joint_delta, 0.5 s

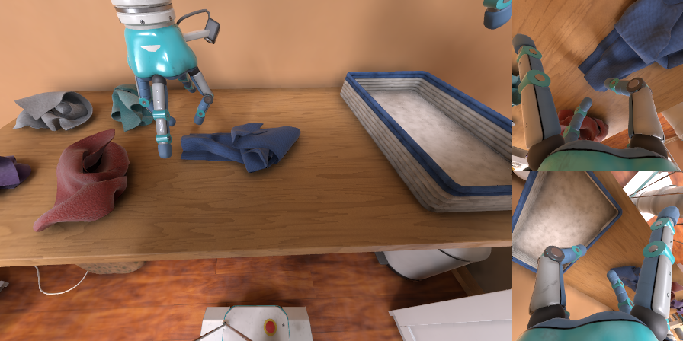R joints 66 66 -49 124 94 -101 -19, 369 -250 207, 1 0 -100, -1 100 0, 47, tips 0 -30 123, 92 0 112, 0 30 123, -96 0 109. L joints 63 37 -64 102 -108 92 -13, 425 122 63, 0 -1 -100, 6 -100 1, 30, tips 0 23 122, 94 0 111, 0 -21 122, -97 0 108. Torso joints 511. Base. Head 0 48. Camera 155 0 233, 67 0 -74, 0 -100 0

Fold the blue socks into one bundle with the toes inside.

R500500500500500500500499t500500500i504500496m500500500r500500500 L472492476470467462478505t500502501i503500497m500496501r500500501 B500500500 E500500
